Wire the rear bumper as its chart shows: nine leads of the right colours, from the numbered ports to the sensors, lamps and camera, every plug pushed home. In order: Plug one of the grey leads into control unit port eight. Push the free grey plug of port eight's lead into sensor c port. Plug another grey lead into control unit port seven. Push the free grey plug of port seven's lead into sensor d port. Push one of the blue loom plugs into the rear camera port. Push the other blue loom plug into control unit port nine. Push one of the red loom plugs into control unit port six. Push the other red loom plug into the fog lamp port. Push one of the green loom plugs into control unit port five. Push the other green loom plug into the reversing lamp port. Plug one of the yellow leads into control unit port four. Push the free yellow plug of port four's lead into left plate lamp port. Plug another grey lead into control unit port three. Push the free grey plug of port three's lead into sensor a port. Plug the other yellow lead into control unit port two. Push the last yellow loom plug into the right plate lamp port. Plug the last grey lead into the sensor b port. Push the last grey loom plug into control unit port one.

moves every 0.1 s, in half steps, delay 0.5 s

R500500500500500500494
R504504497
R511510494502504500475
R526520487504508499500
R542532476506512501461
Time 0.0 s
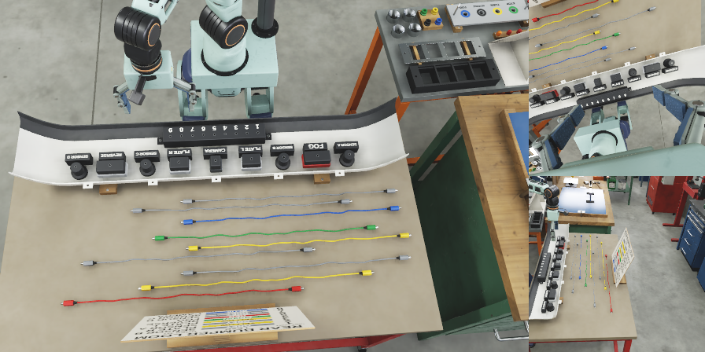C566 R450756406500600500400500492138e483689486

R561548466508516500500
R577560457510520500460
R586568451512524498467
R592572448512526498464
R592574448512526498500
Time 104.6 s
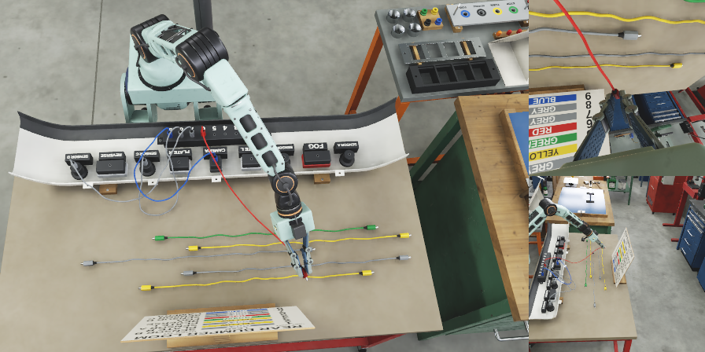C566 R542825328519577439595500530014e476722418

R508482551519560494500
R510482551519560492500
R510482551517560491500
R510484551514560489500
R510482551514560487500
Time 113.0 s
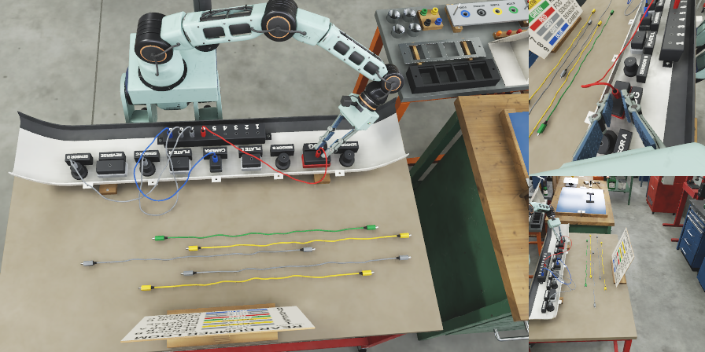C566 R562829421443571458443504582022e522750473

R528472423529520450505
R532494404529520448500
R533500398526520446500
R534502402524520444500
R534502402522520443503
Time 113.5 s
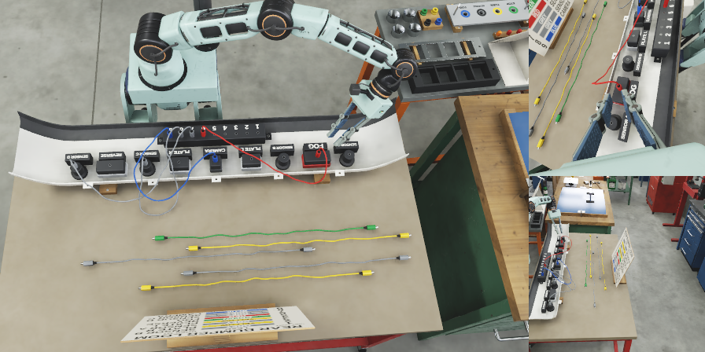C566 R569813422454583470449503586026e519744468

R534500402519520441500
R532500404517518440500
R532502404514518438500
R531508406513520438500
R528536415509520443500
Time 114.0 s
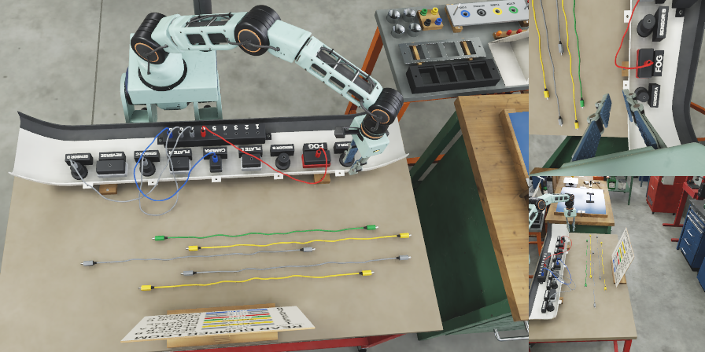C566 R578811397498600498468501595030e507732446

R522570433506518448500
R513600461503512463500
R508612486500508480500
R513602502500504490500
R517582505
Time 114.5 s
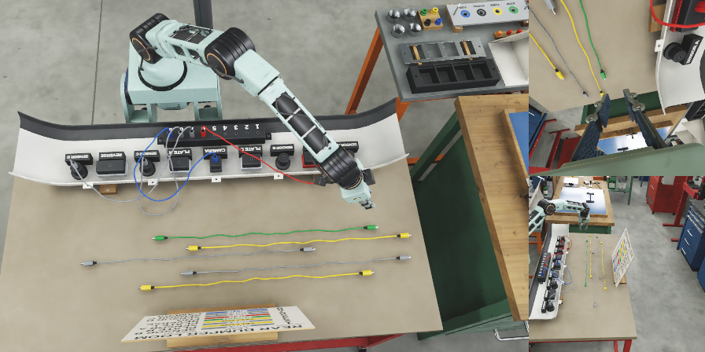C566 R587812371551586507486500599032e491728425

R513552504
R511532504500498500500
R505516503
hold
hold
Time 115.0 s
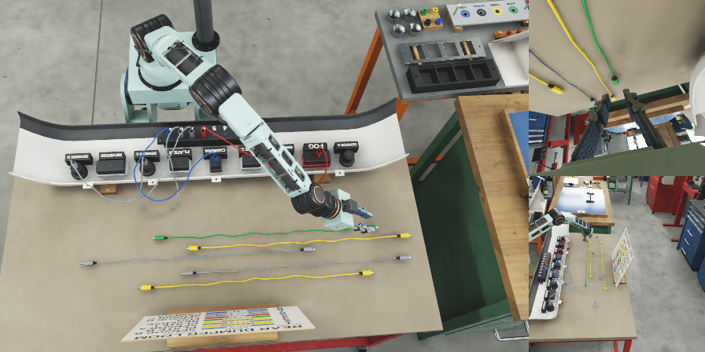C566 R591839364570571504494500600032e484744408

hold
hold
R502502500500500500495
R504506501500498498491
R507512503
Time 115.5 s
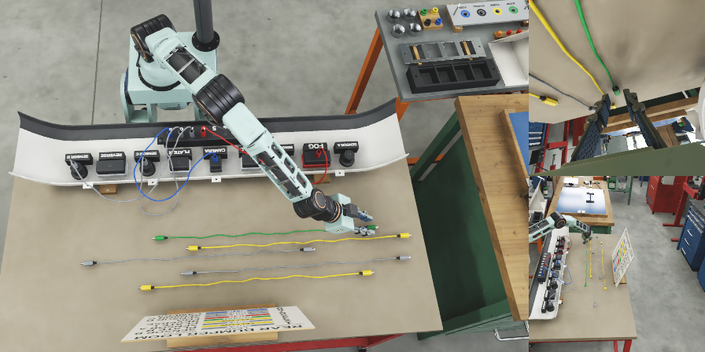C566 R593843365570571505493500600032e485747407

R509516502500500500496
R507516503500500500500
R504512501
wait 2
R500500500500500500479
hold
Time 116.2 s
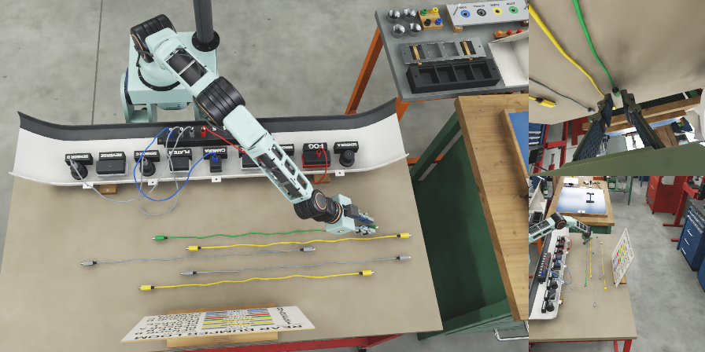C566 R594845365571571506492500600021e486750407

hold
hold
hold
hold
R496492501
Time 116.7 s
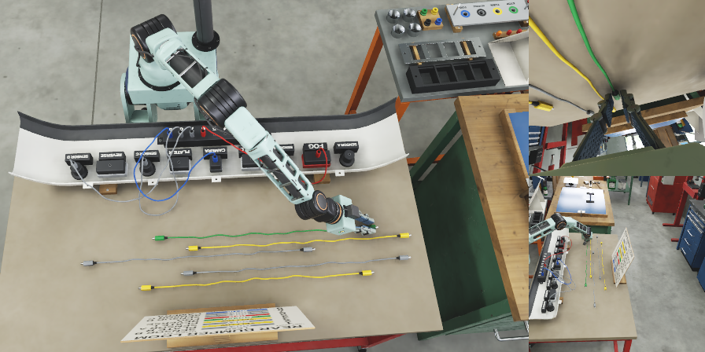C566 R595847365571570506492500600015e486751407

R492478500
R485456497
R482440500
R484416499499500504500
R485396499498500511500
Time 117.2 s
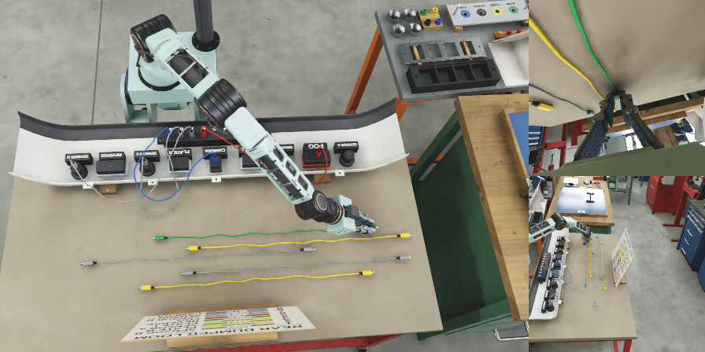C566 R595847365571570506492500600014e486751407

R489380504500498518500
R485380509499498525500
R459402528498500531500
R428426549497500535500
R404460563497500539500
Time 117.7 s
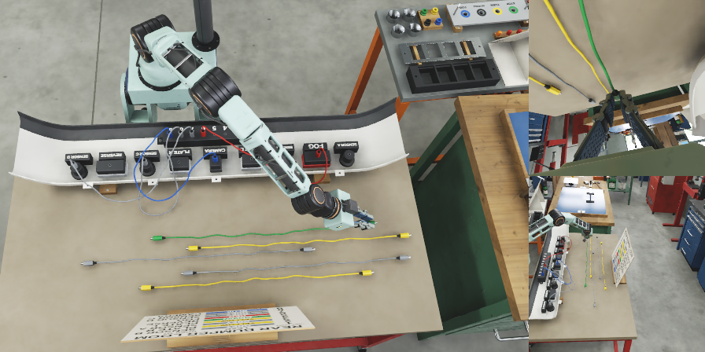C566 R590830365570572505493500600014e483736412

R397488567497500539500
R393502570497498539500
R389502570497498539500
R389502570498500541500
R390502572500500541500
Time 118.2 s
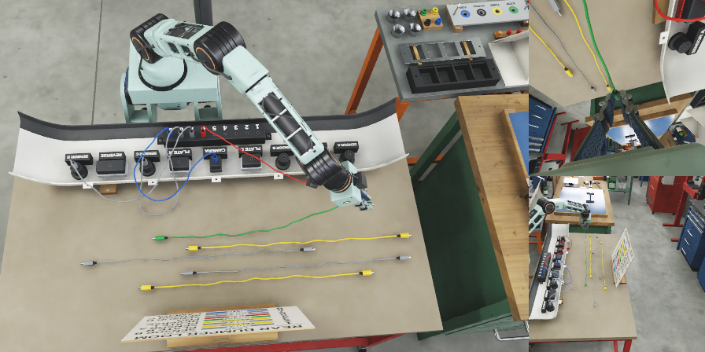C566 R580806371552585503492501600014e485721427

R390502572498500541500
R391500570498500541500
R391500570498500543500
R390502572498500543500
R390500572498500541500
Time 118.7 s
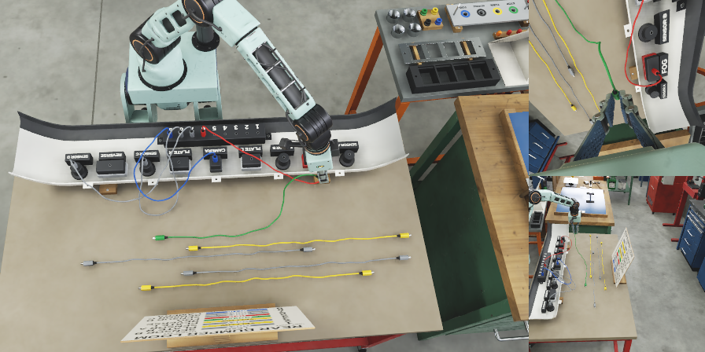C566 R551804389520598500492501600014e479705445

R391500570498500541500
R389500570498500543500
R393500570498500543500
R391504570499500545500
R397512567499500545500
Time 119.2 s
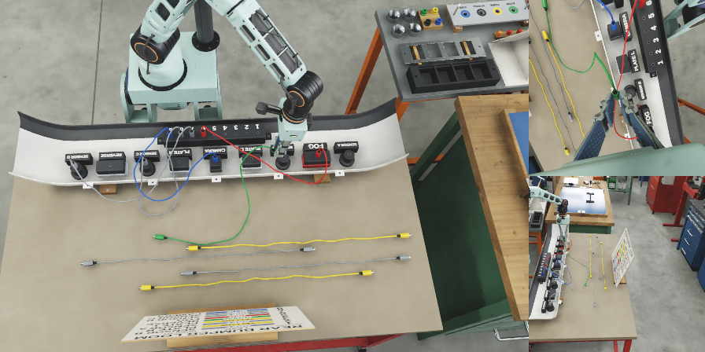C566 R521805409483599498492501600014e472698459

R428542547497500539500
R458574526498500533500
R485582509500500520500
R496570503
R498546502
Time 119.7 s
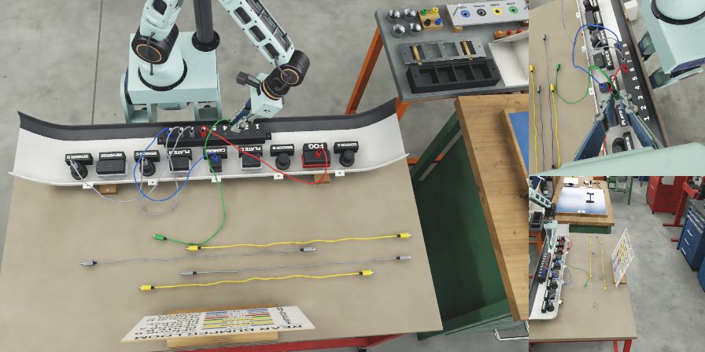C566 R489805429445583495492501600014e468695467

R498530500
hold
R500504500
hold
hold
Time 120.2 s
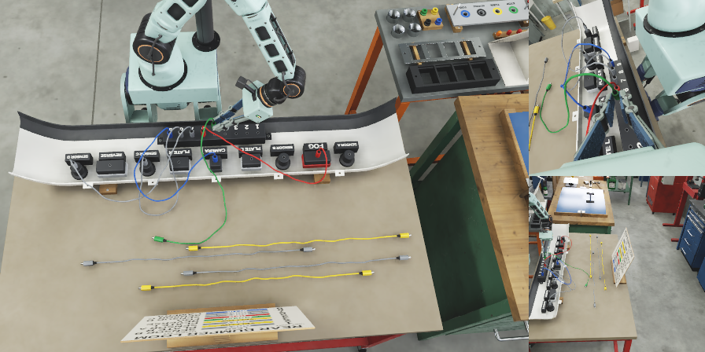C566 R481822434429570494492500600014e486704465

hold
hold
hold
hold
hold
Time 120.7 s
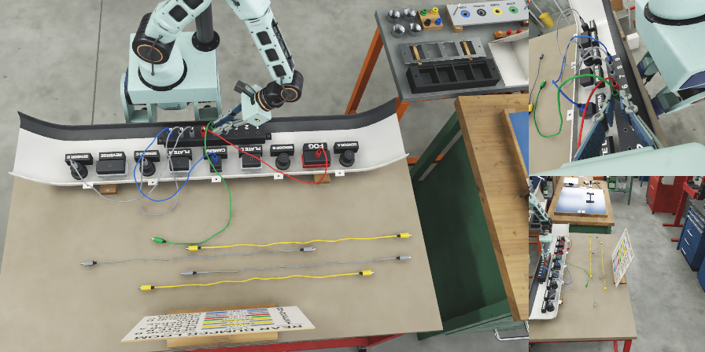C566 R481825435430571494492500600014e486705464

hold
hold
hold
hold
hold
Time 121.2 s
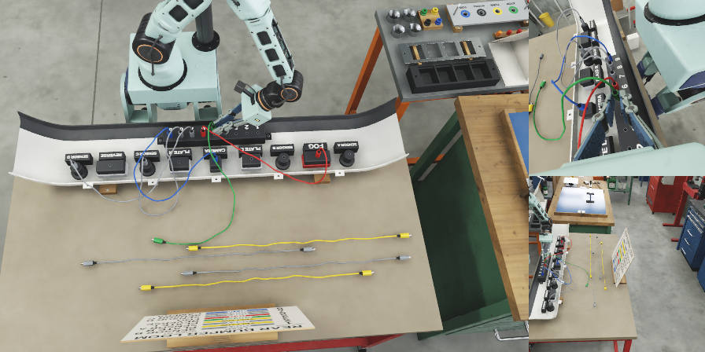C566 R481825435430571494492500600014e486705464

R500502500
R500504500
R500508500
R500510500
R500508500
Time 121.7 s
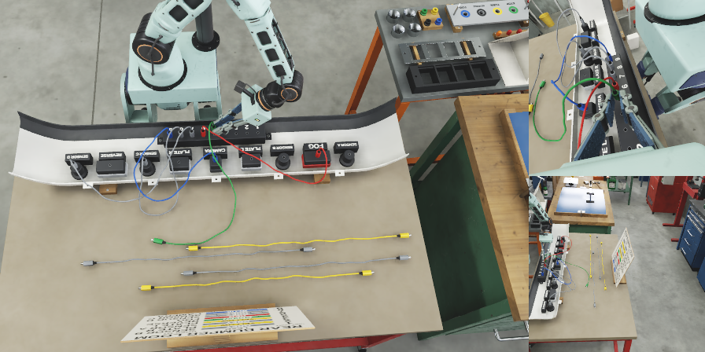C566 R481825435430571494492500600014e486705464

R500508500
R500510500
R500510500
R500510500
R500510500
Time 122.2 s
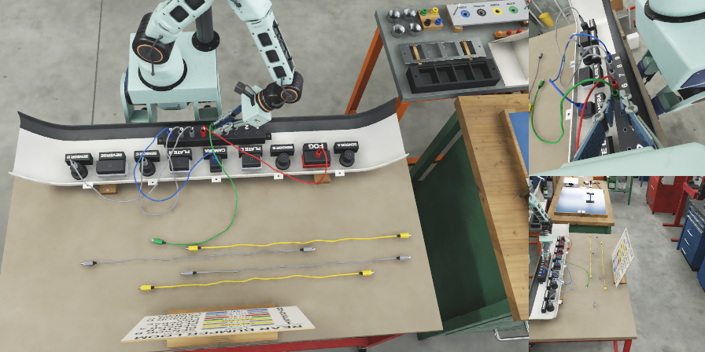C566 R481827434429571494492500600014e488706464

R500512500
R500514500
R500516500
R500516500
R500514500
